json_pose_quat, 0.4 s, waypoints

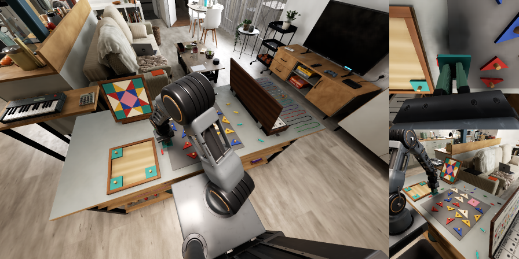R 433 164 84, 0 0 -100, 17 -99 0, 12. Base. Camera 8 142 736, 55 -20 -81, -34 -94 0
{"arm": {"position": [0.433, 0.164, 0.084], "rotation": [0.001, 0.996, 0.086, 0.002], "gripper": 0.012}, "base": [0.000, 0.000, 0.000]}

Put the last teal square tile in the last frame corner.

{"arm": {"position": [0.477, 0.264, 0.081], "rotation": [-0.001, 0.996, 0.086, 0.002], "gripper": 0.000}}
